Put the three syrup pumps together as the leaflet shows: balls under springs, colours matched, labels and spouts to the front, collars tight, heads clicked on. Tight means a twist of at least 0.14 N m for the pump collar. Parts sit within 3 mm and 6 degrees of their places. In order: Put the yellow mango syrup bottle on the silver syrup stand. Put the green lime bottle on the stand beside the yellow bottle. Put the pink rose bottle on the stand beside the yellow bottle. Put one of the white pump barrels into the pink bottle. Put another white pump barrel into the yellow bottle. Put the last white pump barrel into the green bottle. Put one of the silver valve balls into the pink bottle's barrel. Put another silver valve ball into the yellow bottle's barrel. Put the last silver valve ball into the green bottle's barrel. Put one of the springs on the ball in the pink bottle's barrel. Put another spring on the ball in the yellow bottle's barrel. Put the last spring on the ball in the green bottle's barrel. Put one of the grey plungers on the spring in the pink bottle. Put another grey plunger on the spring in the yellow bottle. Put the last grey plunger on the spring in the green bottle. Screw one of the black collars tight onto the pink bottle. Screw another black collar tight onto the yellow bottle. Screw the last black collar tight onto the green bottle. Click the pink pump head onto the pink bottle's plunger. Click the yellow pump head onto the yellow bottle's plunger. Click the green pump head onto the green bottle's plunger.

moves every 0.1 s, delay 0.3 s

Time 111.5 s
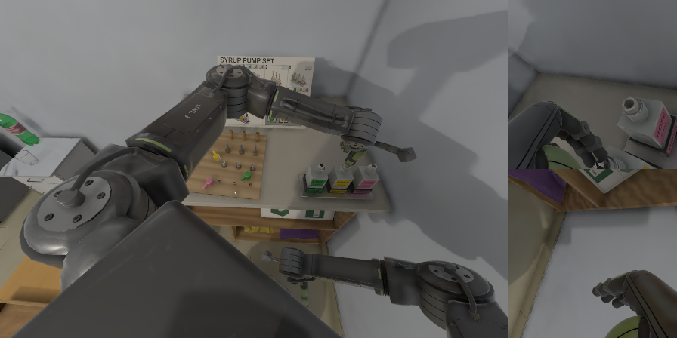C554 R549681263523575438559540570096t515488623i521606624m504606625r487607622l472604602e584595253 L576614343500600500436500423005t515464624i524445625m507444625r490459562l479460556e485554342 E537553

L500498499t500503500i500497500m500496500
L500497499t500505500i500494500m500494500
L500496499t500509500i500488500m500489500r500500502l500500501
L498495499l500500502
L493490499500501500500r500500502
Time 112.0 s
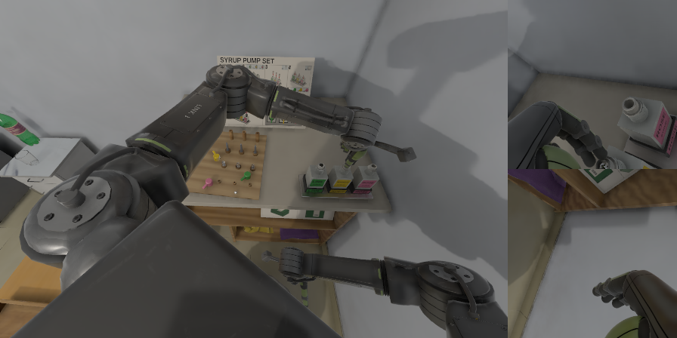C554 R549681263523575438559540570096t515488623i521606624m504606625r487607622l472604602e584595253 L576614343500600500436500423007t515465624i524444625m507443625r490459562l479460556e485554342 E537553

L486486500500503500500i500498500r500500502
L471487501500505500500l500501501e470490509
L456491502500506500500r500500502e453492511
L445496502500507500500r500501501e444495509
L440499502500507500500l501500501e437496505
